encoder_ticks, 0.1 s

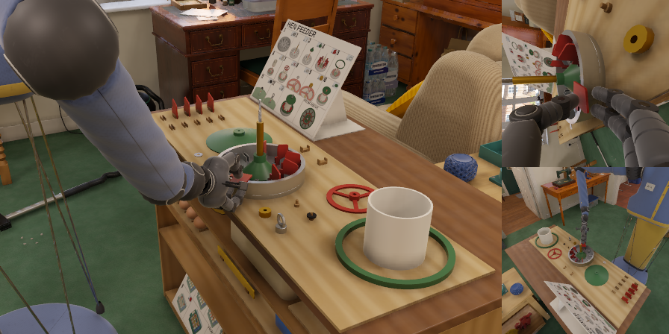R joints 61 84 -123 123 23 0 -126, 536 -350 58, 66 60 -46, -34 -31 -89, 18, tips 0 -21 177, 15 19 178, -15 19 178. Torso joints 785. Base. Camera 66 -1439 706, 38 81 -46, 90 -43 -1
2743,3003,653,3447,2308,2051,609,18,0,-21,177,15,19,178,-15,19,178,785,0,0,2048

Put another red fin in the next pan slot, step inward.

2742,3000,654,3446,2308,2047,610,18,0,-20,176,15,20,178,-15,20,178,785,0,0,2048
